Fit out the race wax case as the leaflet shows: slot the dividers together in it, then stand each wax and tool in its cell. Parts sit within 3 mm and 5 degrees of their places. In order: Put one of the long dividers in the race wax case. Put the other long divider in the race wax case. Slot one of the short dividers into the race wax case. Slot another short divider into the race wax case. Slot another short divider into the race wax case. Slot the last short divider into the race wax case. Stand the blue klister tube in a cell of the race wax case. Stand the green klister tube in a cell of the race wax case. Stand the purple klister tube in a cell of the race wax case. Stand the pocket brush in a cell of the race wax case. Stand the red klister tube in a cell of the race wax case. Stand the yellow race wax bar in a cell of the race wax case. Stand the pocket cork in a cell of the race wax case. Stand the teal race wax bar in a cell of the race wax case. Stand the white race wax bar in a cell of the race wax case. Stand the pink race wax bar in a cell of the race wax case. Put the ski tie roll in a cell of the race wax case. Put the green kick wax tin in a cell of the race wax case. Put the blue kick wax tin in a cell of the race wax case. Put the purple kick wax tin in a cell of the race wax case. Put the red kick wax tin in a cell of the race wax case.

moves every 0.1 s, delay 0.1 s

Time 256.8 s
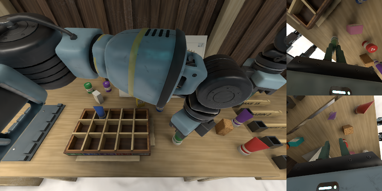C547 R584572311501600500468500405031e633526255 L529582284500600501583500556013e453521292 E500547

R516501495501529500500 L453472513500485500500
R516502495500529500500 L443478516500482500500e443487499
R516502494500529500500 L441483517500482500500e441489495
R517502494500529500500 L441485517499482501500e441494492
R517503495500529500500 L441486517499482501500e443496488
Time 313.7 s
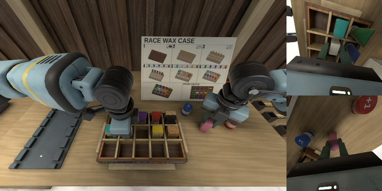C547 R562594298500600500582499443025e630534262 L484593289501600500500500600036e407536292 E500547

R499473500500503500500e500487498 L497464505
R495462499500506500500e496480501 L493459513500500500518
R482456498500513500500 L485467530
R467456496500520500500 L476481546
R453467494500523500500 L472496554
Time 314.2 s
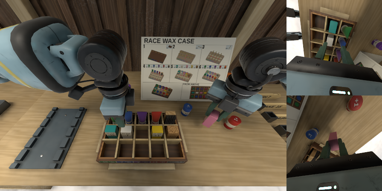C547 R559579298500600500576500435025e627527264 L481576297500600500501500600052e403527290 E500547

R445479493500523501500e461473530 L471505556e488507496
R441488492500523501500e455476531 L471509556e492506497
R439492492500523501500e450477529 L472510556e497507500
R438495492500523501500e447479526 L472511555e502508502
R439498492500523501500e445482522 L474512552501500500500e505507505
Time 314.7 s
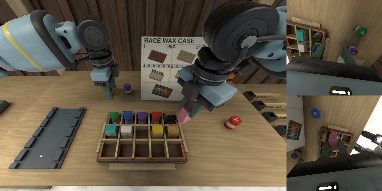C547 R530567294500600500541500409025e605513280 L465577326500600499500501600054e399531288 E500547

R442504492501522501500e445487518 L478513545e508506505
R447511493501521501500e448492514 L483515536
R460520495500515501500 L489515523
R476527497500508501500 L495514512
R489526499500504501500 L499508505
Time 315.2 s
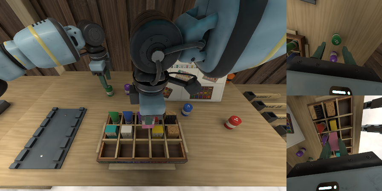C547 R500573289500600500503500400025e575509290 L454585348500600500501500600054e403535290 E500547

R497519500 L501503502
R500510500
hold
hold
hold
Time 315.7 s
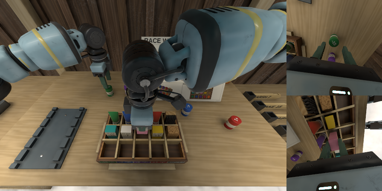C547 R498580289500600500501500400025e574511291 L453587349500600500501500600054e403536290 E500547

hold
R500508500
R499517500499499499500
R499523500
R500523501500500500500
R500520500e497505502
